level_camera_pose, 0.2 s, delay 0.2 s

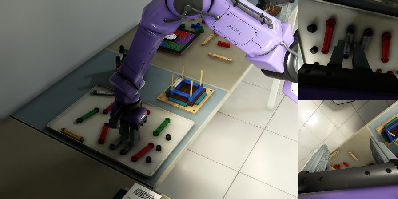R 387 581 1132, 0 100 0, -88 0 -48, 94. L -58 810 842, 0 100 0, -84 0 54, 24. Base. Camera 1622, 0 62 79, 100 0 0
R597645533500600500412500452094 L486703460500600500416500554024 B500500500

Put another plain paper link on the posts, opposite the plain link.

L485706461500600500416500554024
